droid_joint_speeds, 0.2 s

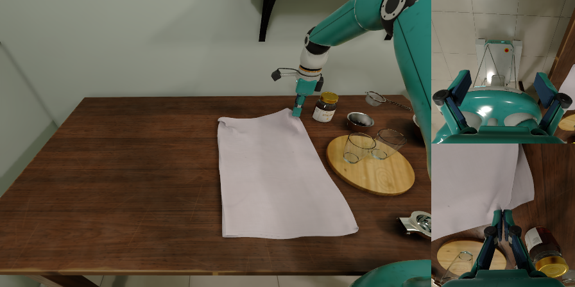R joints 87 32 72 -1 56 -71, 87 -741 75, 0 0 -100, -27 -96 0, 2. L joints -37 36 91 -17 67 46, 437 -37 232, 0 0 -100, 0 -100 0, 96. Torso joints 503. Camera 357 -134 506, 1 -72 -69, -100 0 -1

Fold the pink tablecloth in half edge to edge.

[-0.23, -0.38, 0.35, -0.12, 0.06, 0.68, 0.99, -0.01, 0.00, -0.01, 0.00, 0.00, 0.01, 0.00, 0.000]
